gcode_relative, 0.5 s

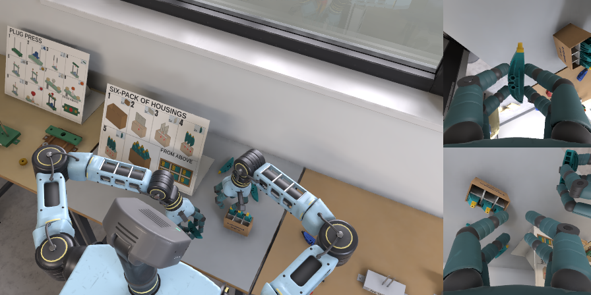R 465 -65 172, 0 25 -97, -42 88 23, 22, tips 19 -19 131, 19 19 131, -19 18 131, -19 -19 131. L 365 16 111, -1 -42 -91, 75 -60 27, 15, tips 19 15 131, 19 -17 131, -19 -16 131, -19 16 131. Base. Camera -229 -246 1290, 61 18 -77, 31 -95 2

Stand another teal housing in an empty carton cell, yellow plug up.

T1 G91 G1 X-54.3 Y10.3 Z28.7 A11.7 B-20.3 C30.9 S21.5
T2 G91 G1 X0.2 Y-4.9 Z30.2 A-10.5 B20.7 C23.9 S0.8
